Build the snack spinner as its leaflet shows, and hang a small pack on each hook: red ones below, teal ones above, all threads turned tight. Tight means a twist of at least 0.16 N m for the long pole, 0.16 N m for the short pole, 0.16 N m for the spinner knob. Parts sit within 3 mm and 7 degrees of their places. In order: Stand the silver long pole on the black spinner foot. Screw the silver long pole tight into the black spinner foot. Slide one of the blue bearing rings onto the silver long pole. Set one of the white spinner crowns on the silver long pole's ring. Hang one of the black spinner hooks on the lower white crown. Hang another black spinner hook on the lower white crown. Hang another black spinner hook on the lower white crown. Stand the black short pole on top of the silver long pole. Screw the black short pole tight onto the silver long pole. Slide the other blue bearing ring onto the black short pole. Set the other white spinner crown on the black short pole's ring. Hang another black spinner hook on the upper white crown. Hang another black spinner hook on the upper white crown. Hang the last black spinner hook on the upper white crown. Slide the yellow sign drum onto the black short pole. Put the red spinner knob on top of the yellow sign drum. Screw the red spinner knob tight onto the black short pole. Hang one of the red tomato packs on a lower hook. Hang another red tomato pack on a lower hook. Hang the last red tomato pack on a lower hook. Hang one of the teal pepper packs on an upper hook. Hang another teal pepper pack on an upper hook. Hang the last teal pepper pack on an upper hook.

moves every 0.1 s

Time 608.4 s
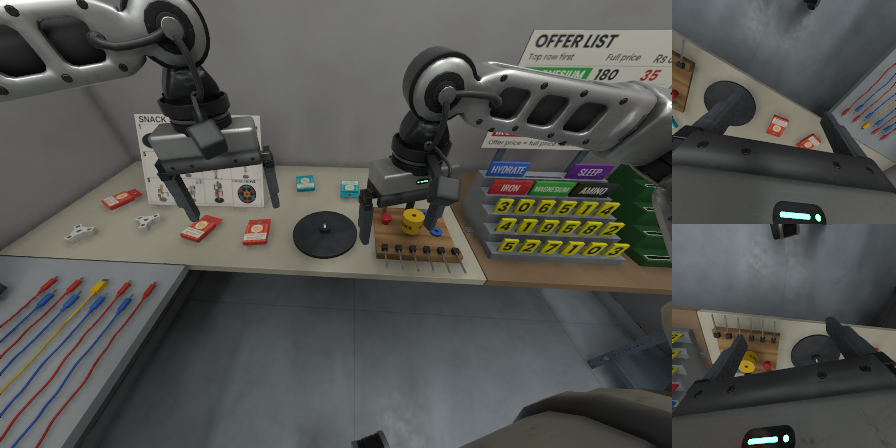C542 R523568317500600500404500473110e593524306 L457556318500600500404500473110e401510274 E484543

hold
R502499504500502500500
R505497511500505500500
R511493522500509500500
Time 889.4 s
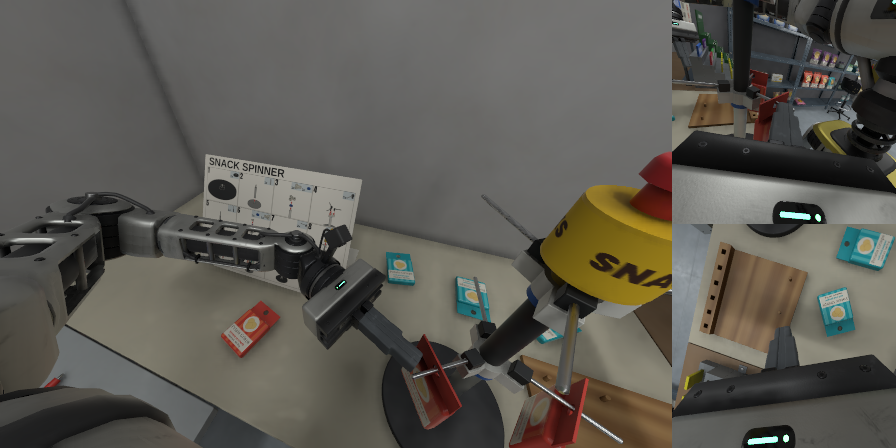C540 R624587280458591493483500598000e623523218 L519569272571503429429500429000e409554311 E520540

L500500502
hold
hold
L494500501
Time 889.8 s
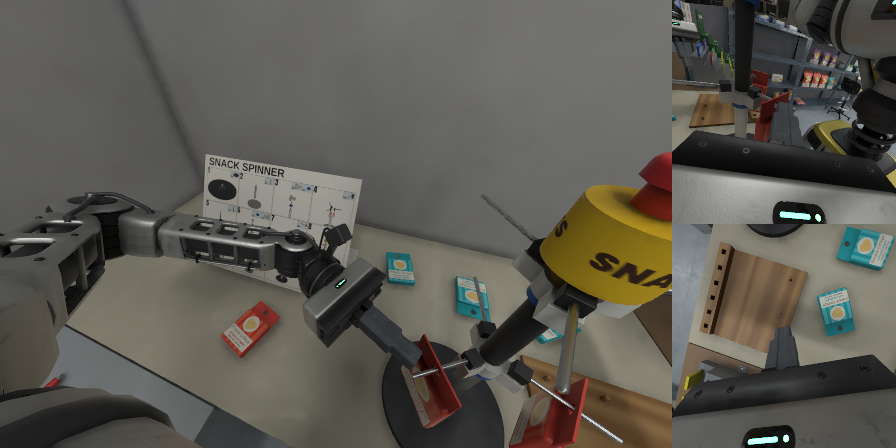C540 R624587280458591493483500598000e623523218 L519569272571503429429500429000e409554311 E520540

L490499503501500501500
L493494513503500503500
L501489525506501506500
L514485533509501508500
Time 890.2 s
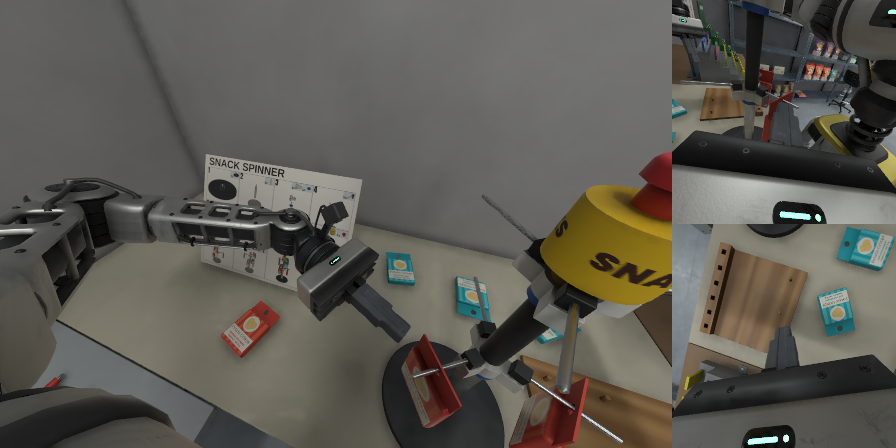C540 R624587280458591493483500598000e623523218 L517566280570513429429500430000e407548311 E520540

L526485533509501509500e530472521
L537489525508501508500
L546494515507501507500
L553499506505500505500
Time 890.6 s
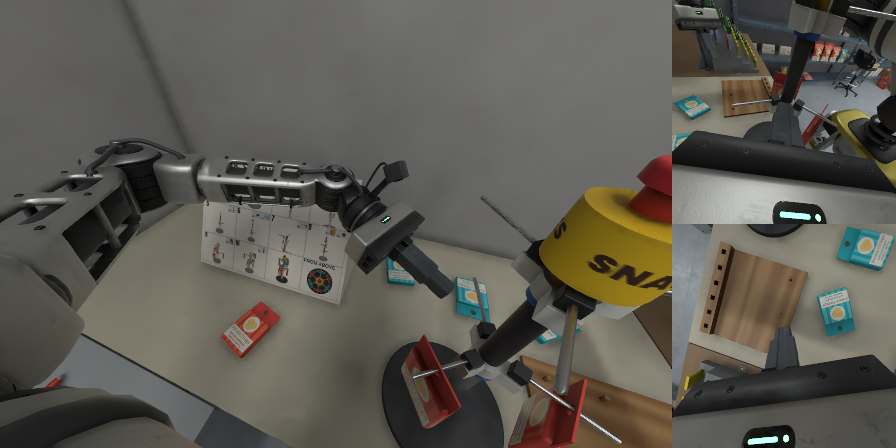C540 R624588280458591493483500598000e623523218 L535562290566529431427500431000e424539321 E520540

L557504500504500503500
L558509498505500504500e560493506
Re500500500 L553513500506500506500e558488502
L534517505508500507500
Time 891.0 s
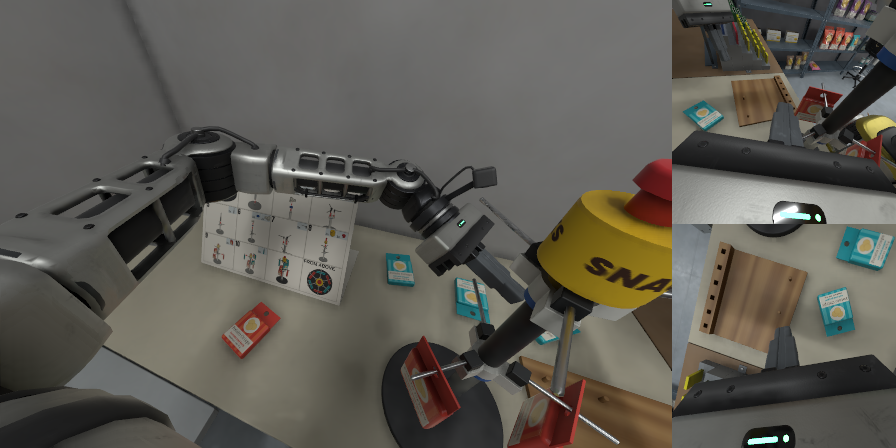C540 R624588280458591493483500598000e623523218 L558566290562540433427500432000e450535324 E520540

L512519510508500507500
L492512511505500504500
L479505509
L474501509
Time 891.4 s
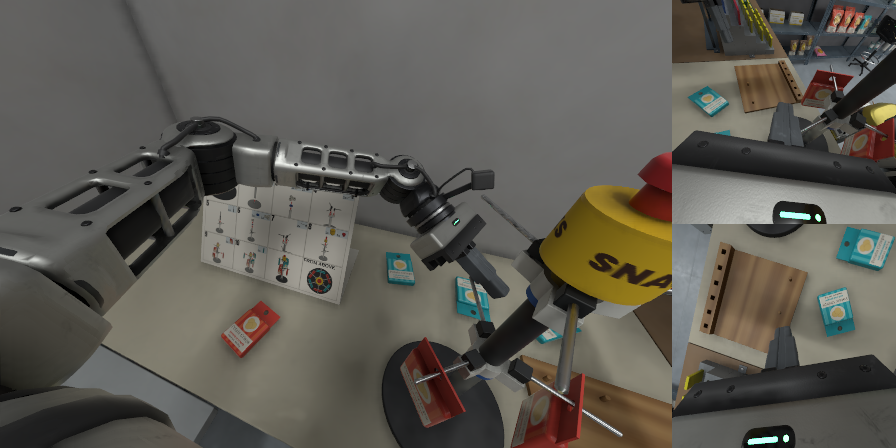C540 R624587280458591493483500598000e623523218 L554570294560547435427500432000e451532324 E520540

L473500508
L473500504
L473500501
L473500498
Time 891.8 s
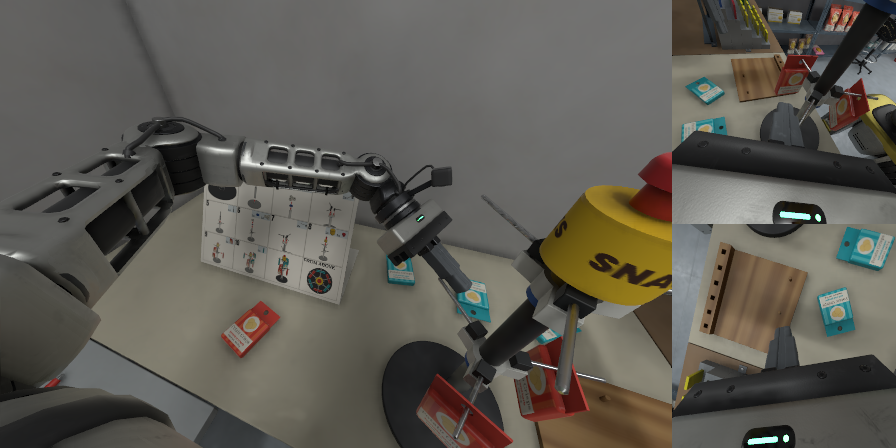C540 R624587280458591493483500598000e623523218 L542570296560547435427500432000e439533324 E520540

Re500500500 L473500495e475494497
L475500491e475494496
L478500490
L487500494
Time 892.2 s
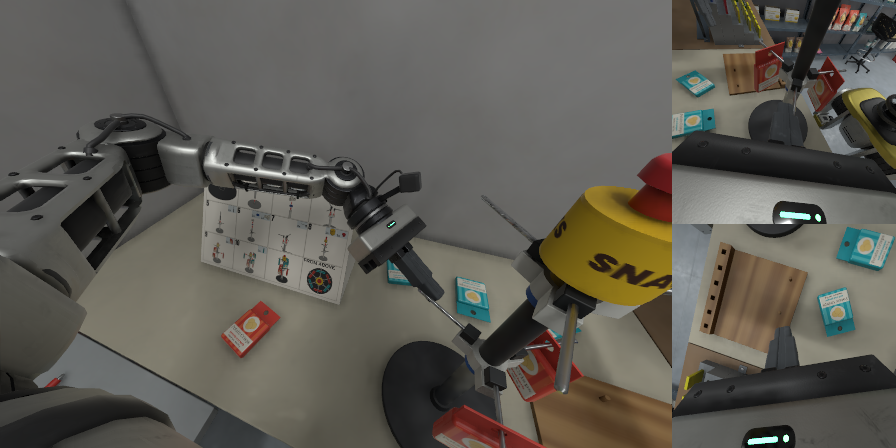C540 R624587280458591493483500598000e623523218 L531570292560547435427500432000e428531322 E520540

hold
L502500501
L504500501
hold
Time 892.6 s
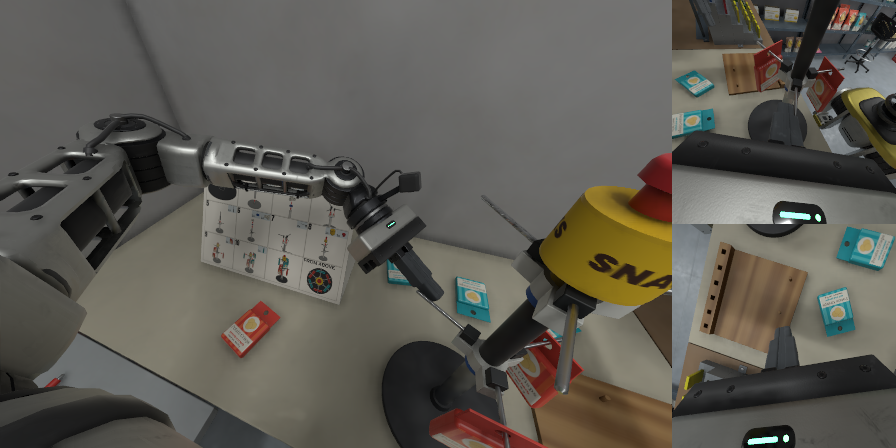C540 R624588280458591493483500598000e623523218 L532570292560547435427500432000e428531322 E520540

hold
L500500501
hold
hold
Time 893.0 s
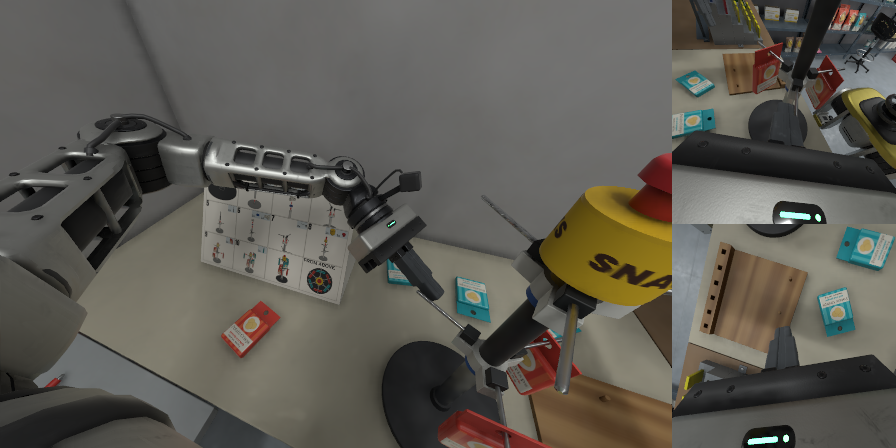C540 R624588280458591493483500598000e623523218 L532570293560547435427500432000e428531322 E520540

hold
hold
hold
hold
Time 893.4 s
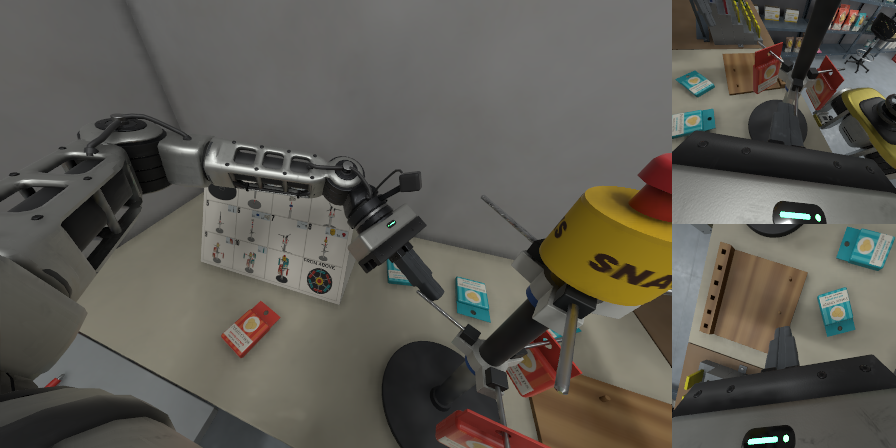C540 R624588280458591493483500598000e623523218 L532570293560547435427500432000e428531322 E520540

hold
L497500504
L493501510501499501500
L485504518503496503500
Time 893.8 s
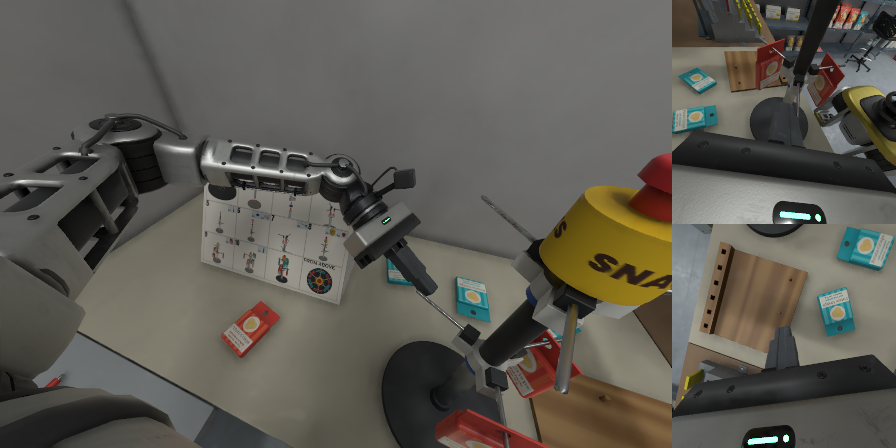C540 R624588280458591493483500598000e623523218 L530570296561548437428500431000e427531322 E520540

L477510523505491506500
L466520526510481514500
L457529527515472521540e463457480
L452531525514469524540
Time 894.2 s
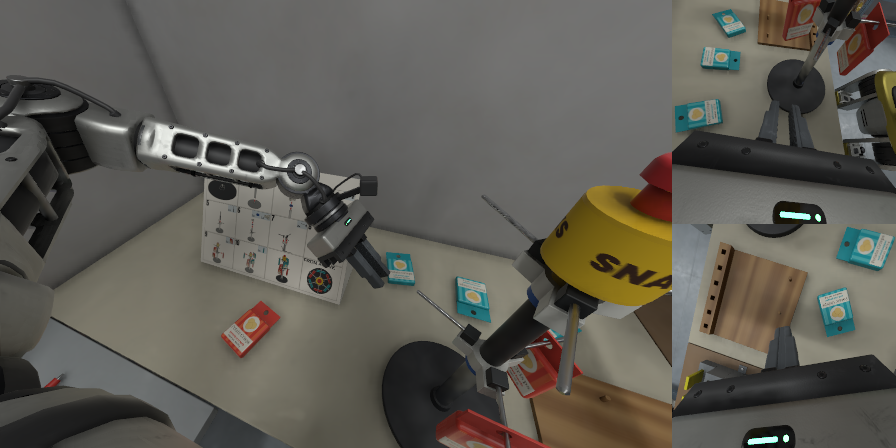C540 R624587280458591493483500598000e623523218 L513580307562572468454499411031e414520316 E520540

L452530522511468525540
L452529517507469526540
L452527513504470527535e516458490
L449528509501470528500e513479497
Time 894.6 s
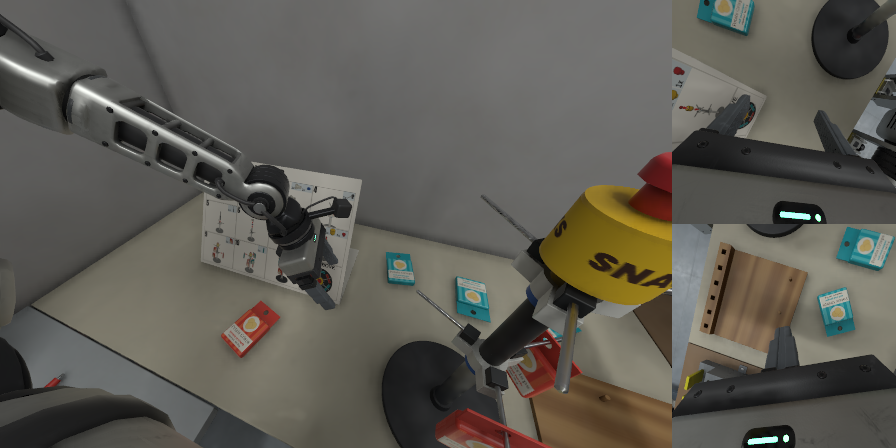C540 R624587280458591493483500598000e623523218 L492593314536593499500499400090e413501309 E520540

L445530504498468530500e506502505
L442531498494466531500e499521510
L441530491490465530500e491536511
L442528486486465528500e485545508
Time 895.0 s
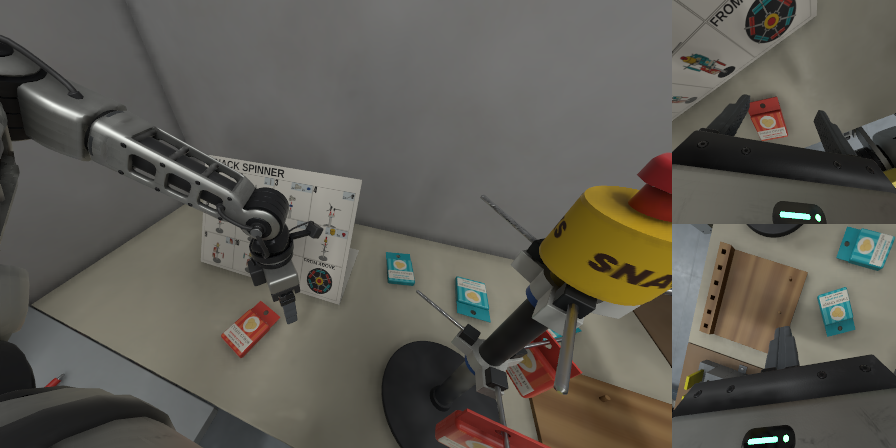C540 R624588280458591493483500598000e623523218 L467606312494600495550499414090e411508312 E520540

L445526482483467526500e482547503
L454522482484472521500e482540498
L469515487488481513500e485529495
L483508492493489507500e491516496
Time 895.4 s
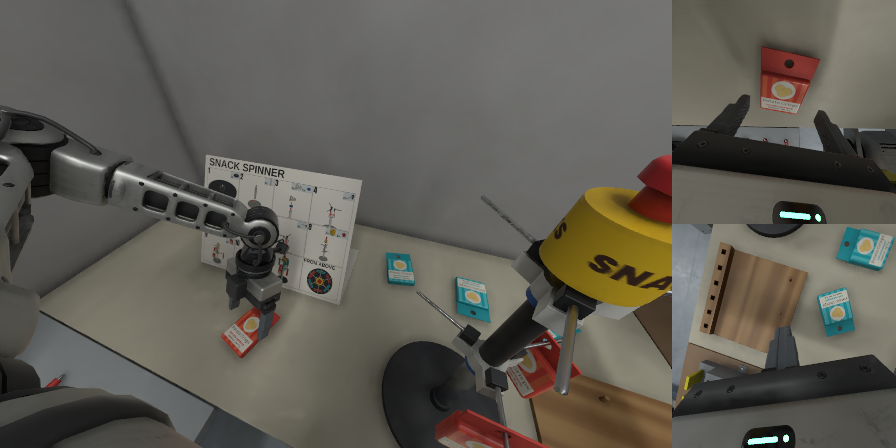C540 R624588280458591493483500598000e623523218 L449615306475591468579500438090e403525311 E520540

L493503496497495503500e496506498
hold
hold
hold
L500505500
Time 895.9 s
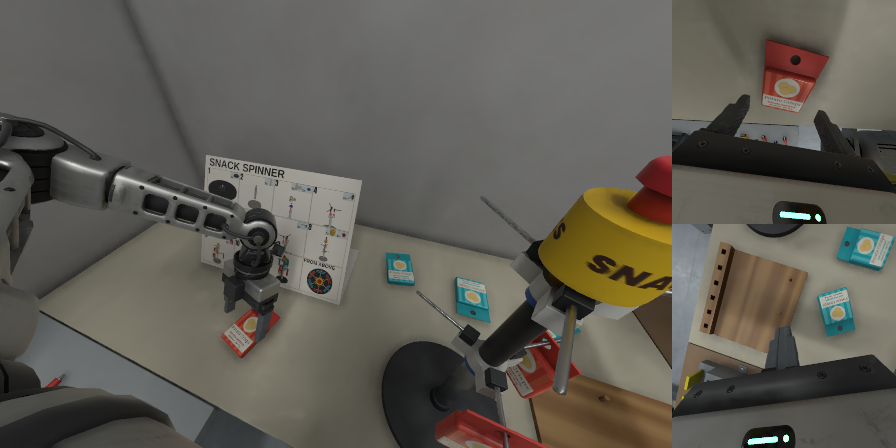C540 R624588280458591493483500598000e623523218 L448615305474591467580501440090e402527310 E520540

L500510500499501500500e500509501
L500517501e501516502
Re500500500 L499522501e501518501
L500517501e502514501
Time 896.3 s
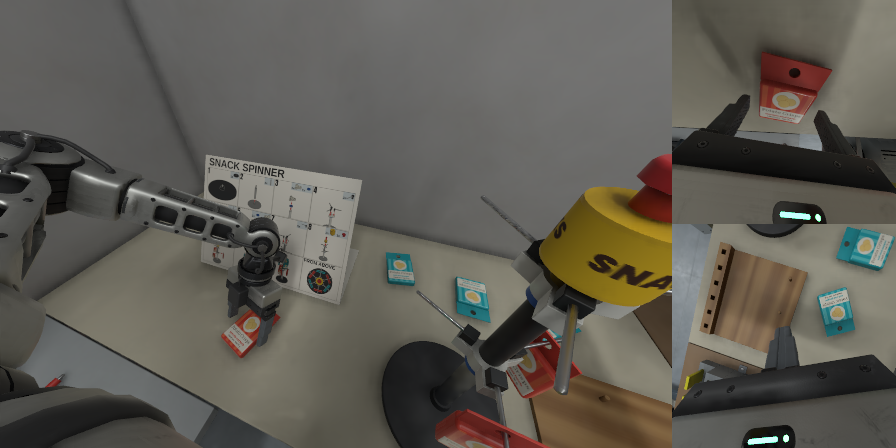C540 R624588280458591493483500598000e623523218 L448622305474590466580500440090e403533311 E520540

L500509500e499510499
L500503500e499504499
hold
hold
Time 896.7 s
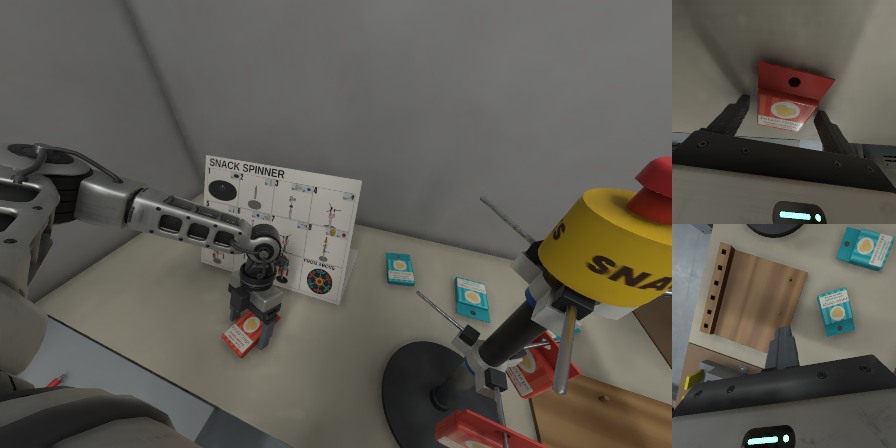C540 R624588280458591493483500598000e623523218 L448625306474590466580500440090e403536311 E520540

L500501500500500500460
L500500500500500500460
L500500500500500500460
L500500500500500500490
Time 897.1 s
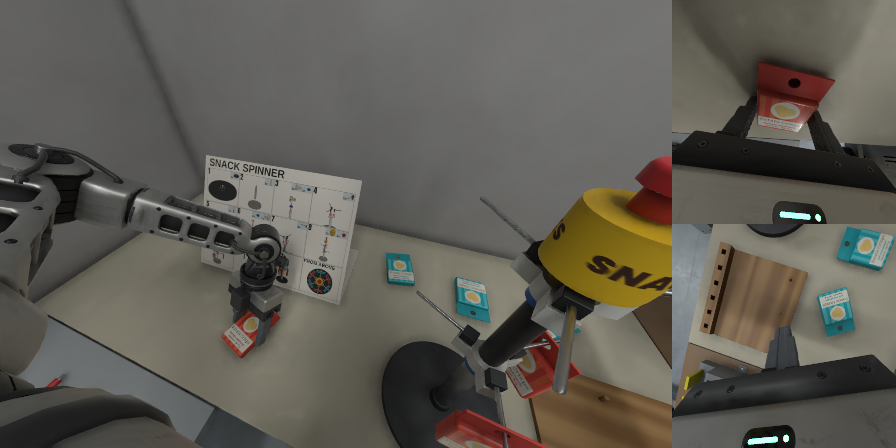C540 R624588280458591493483500598000e623523218 L448625306474590466580500440069e403536311 E520540

L500500500500500500490
L500500500500500500490
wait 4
L501494500500501499500
L503488500502503498500
L516484502508512493500
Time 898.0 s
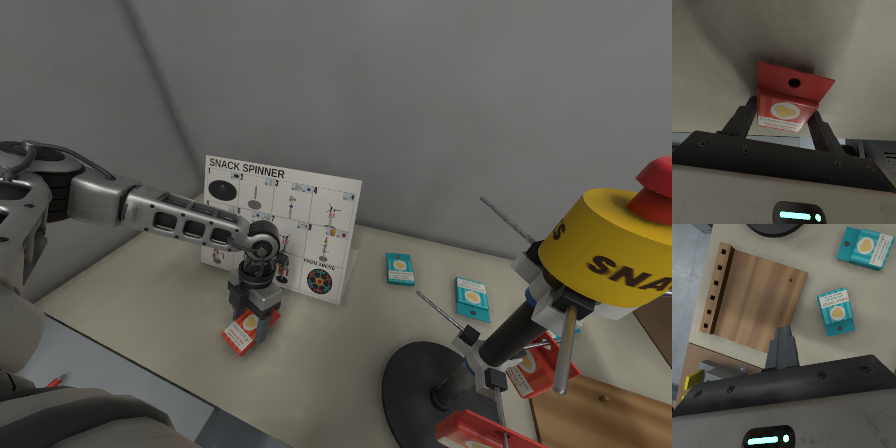C540 R624588280458591493483500598000e623523218 L450621306475592470577500436069e402535310 E520540

L531481504513522487500
L541479505516528481500
L547479504515532477500
L549478502513533474500e495494496
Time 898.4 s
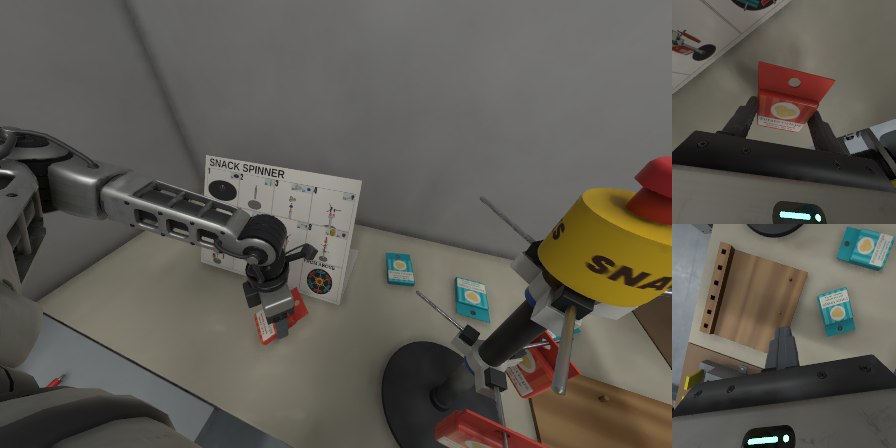C540 R624588280458591493483500598000e623523218 L469612307499600499541499409069e402531310 E520540

L550477500510533472500e493493494
L551476499506533471500e491498493
L550475497502533471500e493502494
L547476496498532472500e498502498
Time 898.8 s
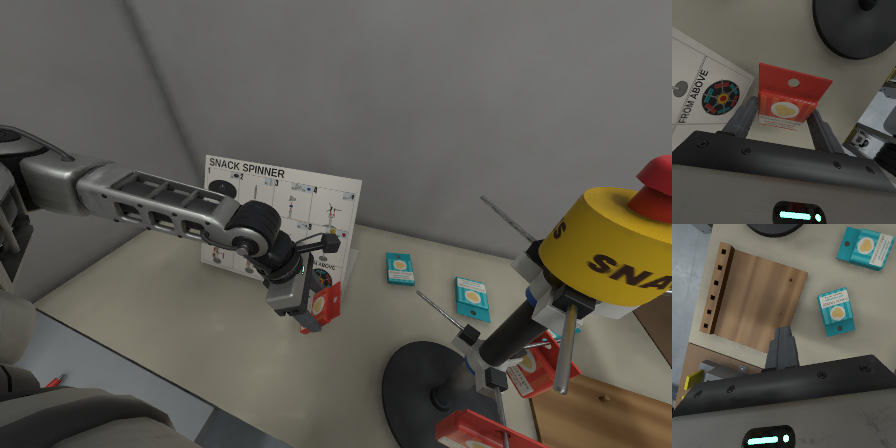C540 R624588280458591493483500598000e623523218 L491601306540591495490499400069e399530308 E520540

L544477495495530473500e504506502
L542477494492529475500e509517507
L541477494490528476500e518531511
L540476494487528477500e526536514
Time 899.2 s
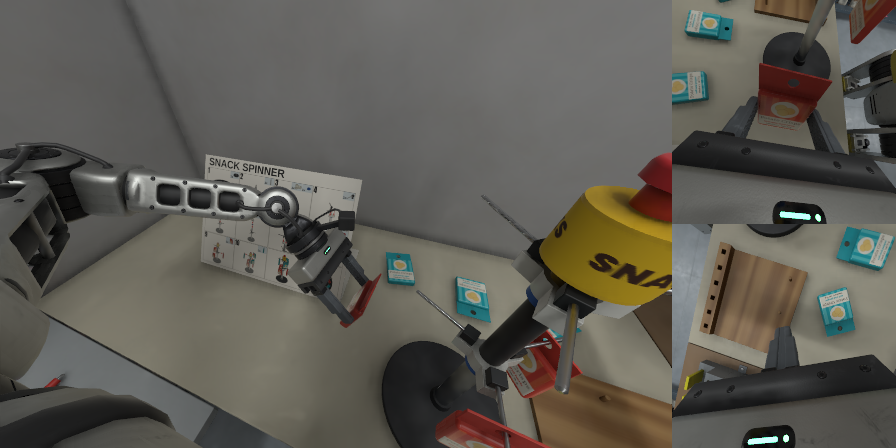C540 R624587280458591493483500598000e623523218 L509590303561569461448499415069e404536312 E520540

L538475493485529478500
L533476492485526481500
L523483494489518487500
L512490497493510493500
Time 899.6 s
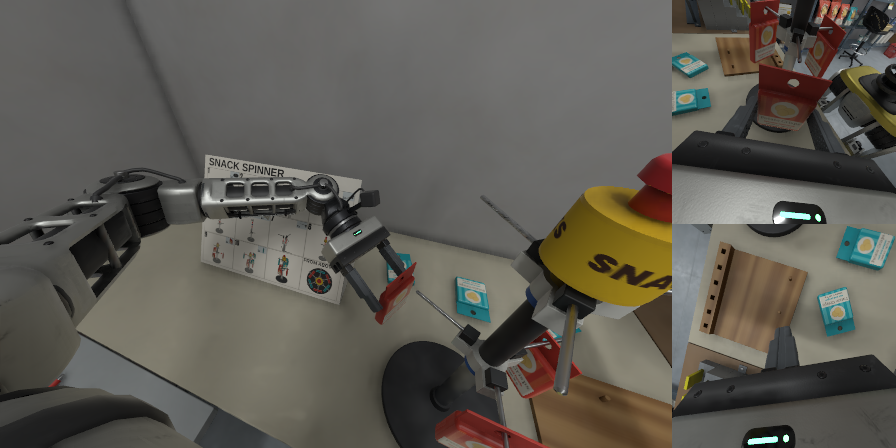C540 R624588280458591493483500598000e623523218 L521582301556544430422500437069e420549318 E520540

L504496499
hold
L500500500500500500500
hold
hold
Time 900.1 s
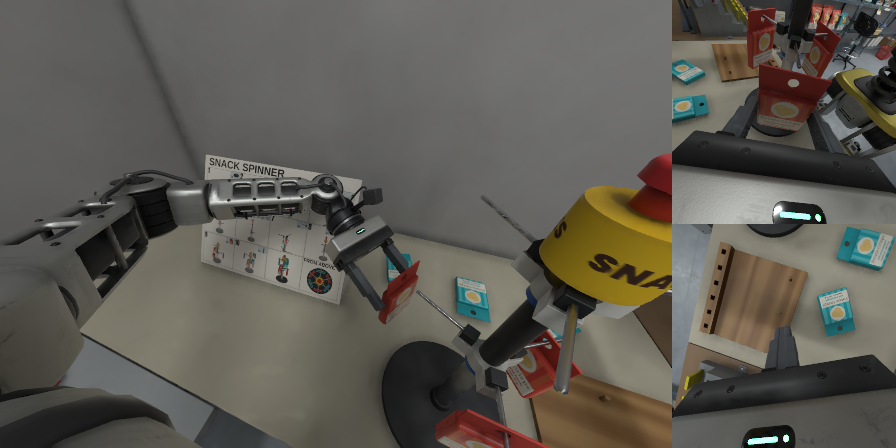C540 R624588280458591493483500598000e623523218 L522581300556542428421500439069e423550318 E520540

L501501496501500500500
L503501492501499501500
L505500489
L506500488
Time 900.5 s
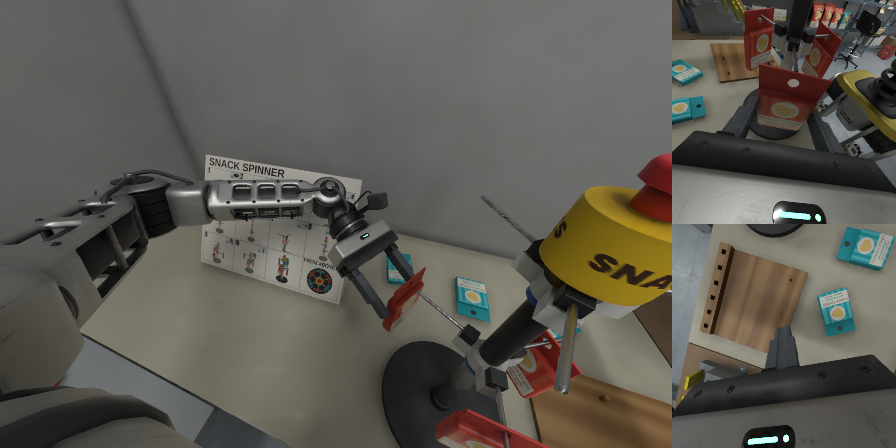C540 R624588280458591493483500598000e623523218 L524581297556543429421500438069e423550318 E520540

L508501488
L509502489
L509502490
L510503491
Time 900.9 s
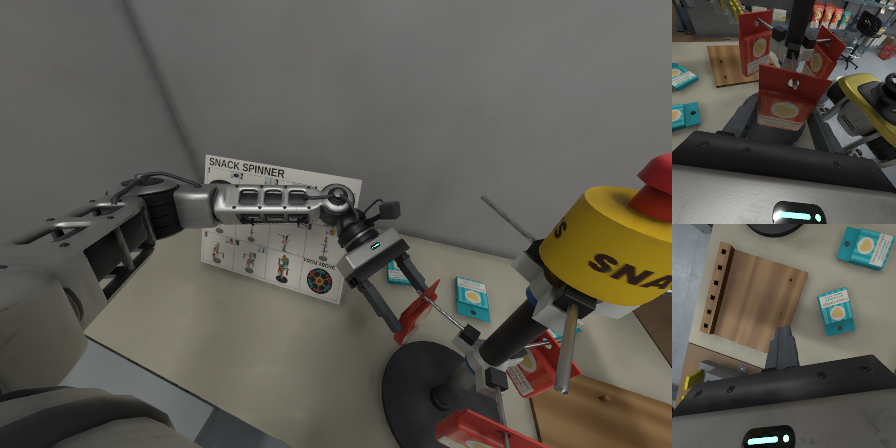C540 R624588280458591493483500598000e623523218 L528582292556543429421500438069e426551319 E520540

L510503491
L509503492
L506503495
L503503497
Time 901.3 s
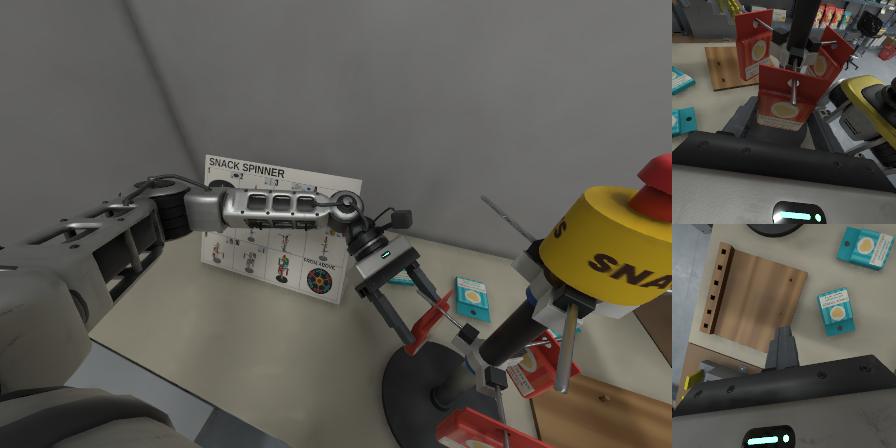C540 R624588280458591493483500598000e623523218 L531583289556543429421500438069e429552319 E520540

L501502499501499500500
L500501500
hold
hold
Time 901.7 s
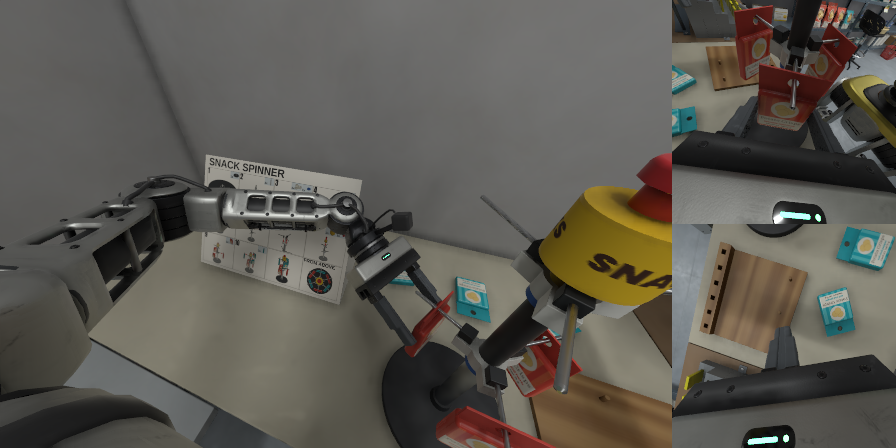C540 R624588280458591493483500598000e623523218 L531584289556543430422500438069e429552319 E520540

L500500500500500500517
hold
hold
hold
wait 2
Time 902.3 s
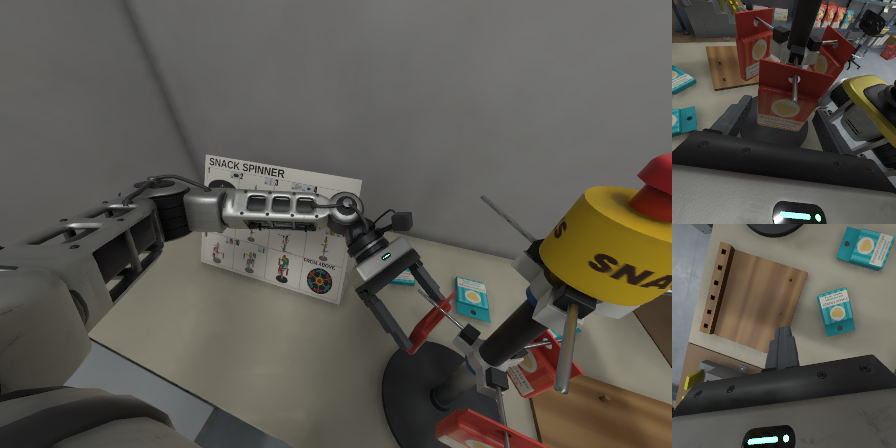C540 R624588280458591493483500598000e623523218 L531584289556543430422500438086e429552319 E520540

R495503505500497499540 L496497505
R489508511501492497540 L492493510
R479514521502486495540 L486487517
R471519529502480493540 L481482524e485487499
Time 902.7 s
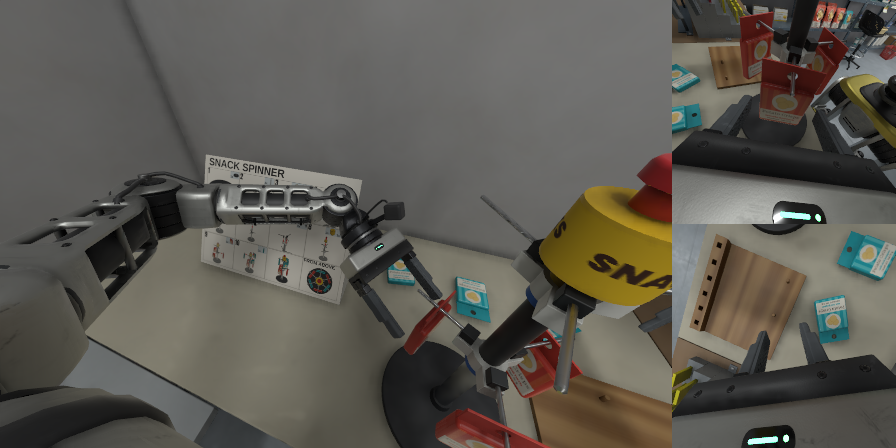C540 R619591286463592489471499596043e622523224 L527580293556544430422501438086e425550319 E520540

R466522535503477492540 L476479527501500501500e484483499
R465523537504475492518 L471479526503500503500e481482497
R464523537505475492500 L466480522506500505500e478480495
R464523538506475493500 L462481518509500507500e476477493
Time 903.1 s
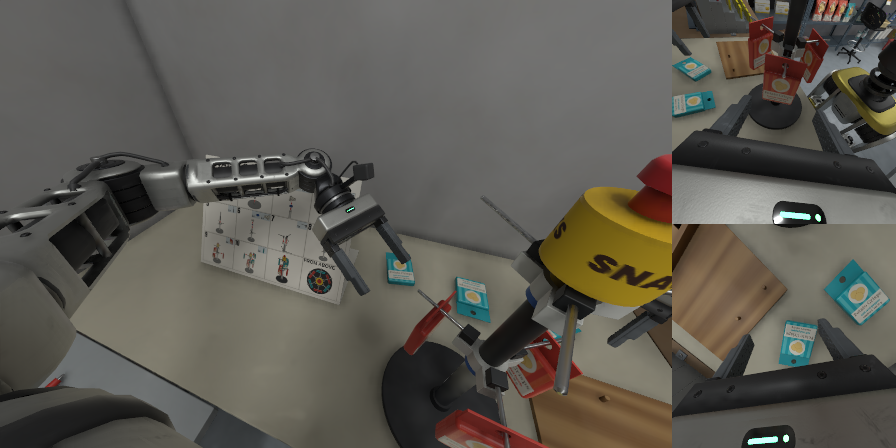C540 R604601302480597484438500578090e616523243 L515571304555549432422501437086e416542318 E520540

R463523539507475494500 L459483515511500509500e474477490
R464523539508476494500 L456484514512500510500e473478487
R465522537508477495500 L454484514513500511500e475480486
R468520534508479496500 L454483514513500512500e477480485
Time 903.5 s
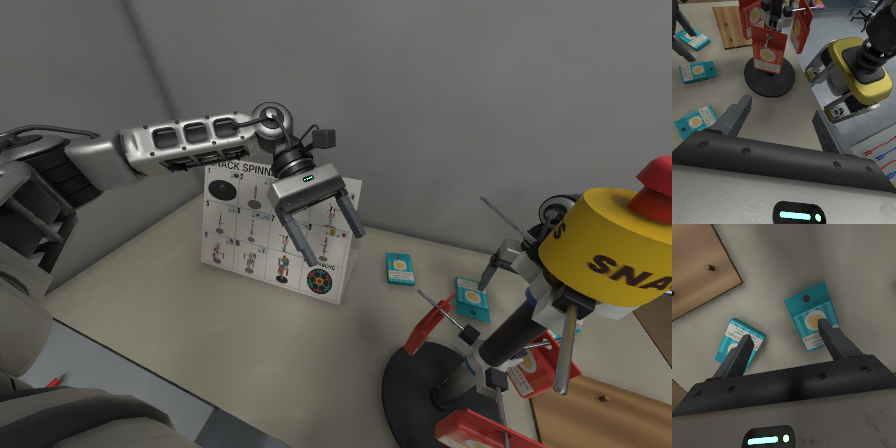C540 R588612319494599489413500549090e605528260 L495564311546568444422501437086e404532312 E520540

R477515526506484497500 L455483513513500512500
R486509516504490499500 L455483513513500511500
R494503508 L457484513512499511500
R499501502501499500500 L461485512511500510500
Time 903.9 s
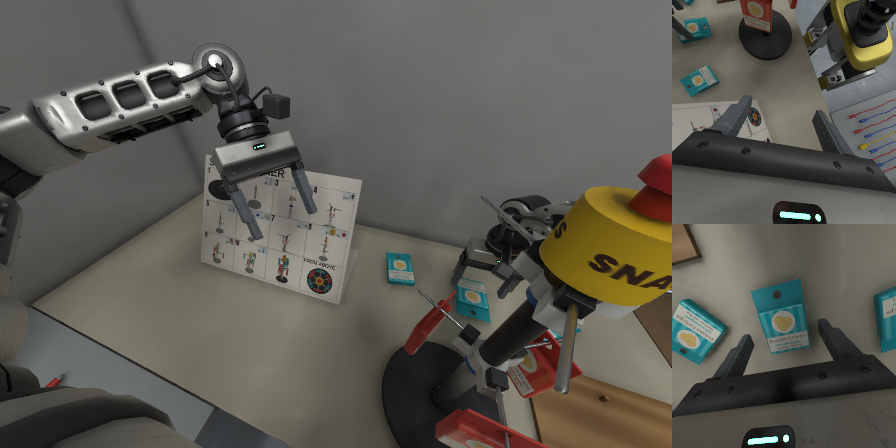C540 R580616327498600495406500534090e599531267 L475556317534585459423500436086e396526305 E520540

R500500500 L471489509508500507500
L482494506505500505500
L492497503
L498499501
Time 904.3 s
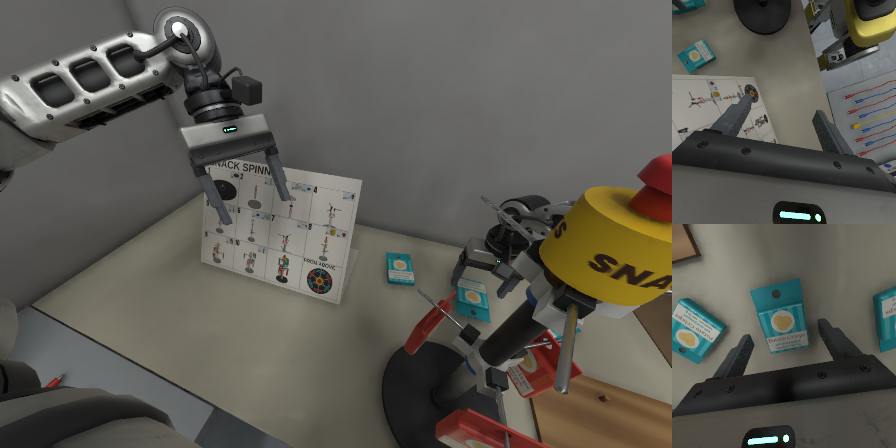C540 R580616327498600495406500533090e599531267 L466553320527590467423500436086e393525302 E520540

hold
hold
R500504500
R500510500
R500517500 L500500500501500500500
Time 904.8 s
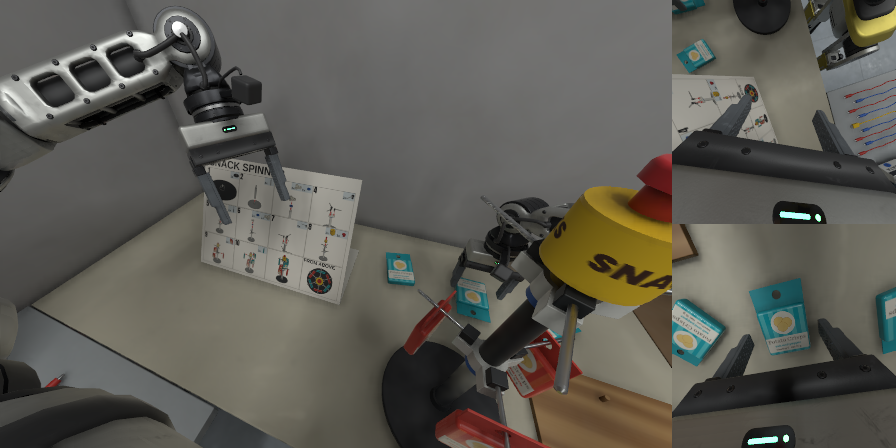C540 R580618327498600495406500534090e599532267 L466553320527590467423500436086e393525302 E520540

R500521500500500499500
R500516500 L500500500500500500500
R501508500
hold
